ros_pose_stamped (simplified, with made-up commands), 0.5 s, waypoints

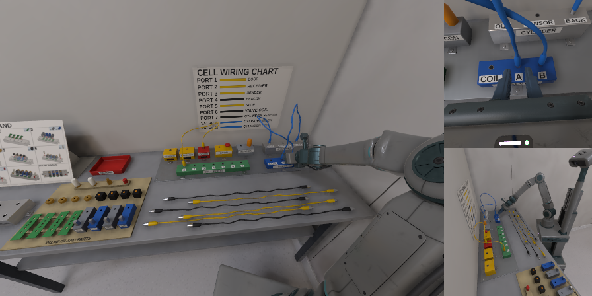R 639 -9 85, 70 25 -67, 35 -94 2, 22. Base. Head 14 37. Camera 8 172 579, 77 20 -61, 25 -97 0
pose: {position: {x: 0.6386, y: -0.0092, z: 0.0854}, orientation: {x: -0.897, y: -0.167, z: -0.404, w: 0.062}}
gripper: {position: 0.0218}
base: {forward: 0.0000, left: 0.0000, turn_left: 0.000}
head: {pan: 0.251, tilt: 0.652}

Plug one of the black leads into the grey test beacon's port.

pose: {position: {x: 0.5638, y: -0.0341, z: 0.1643}, orientation: {x: -0.896, y: -0.363, z: -0.248, w: -0.066}}
base: {forward: -0.0001, left: 0.0000, turn_left: 0.000}
head: {pan: 0.250, tilt: 0.653}
